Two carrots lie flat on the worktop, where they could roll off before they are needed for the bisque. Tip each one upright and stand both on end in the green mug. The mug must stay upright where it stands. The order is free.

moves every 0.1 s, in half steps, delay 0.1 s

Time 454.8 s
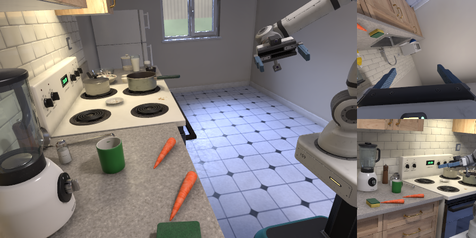C525 R574532411487519403595475482110e653479427

hold
R488508495504500500500
R473518487508502500492
R451532478514502501500
R433546469520504501482
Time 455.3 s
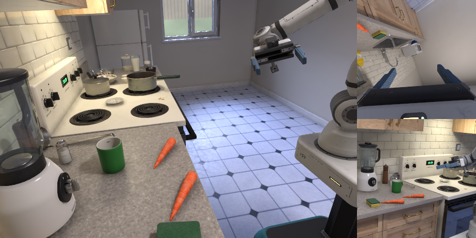C525 R570535409486523404595476481106e652478428

R422554464524504499500
R420556464524504501486
R419558466524504501500
R421560466524506501485
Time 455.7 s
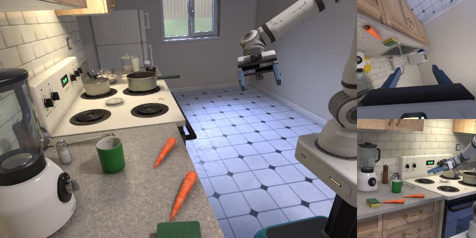C525 R551548400484541410595481474079e639479433

R421560466526506501500
R423560468526504501490
R423562470524504501500
R423564470524504501500
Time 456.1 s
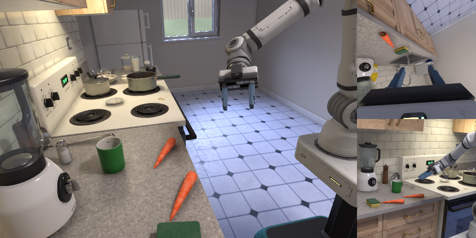C525 R536559394482555418594486470060e628480433

R425566471524504501500
R427568471526504501500
R429570473526504499500
R431572475524504499497
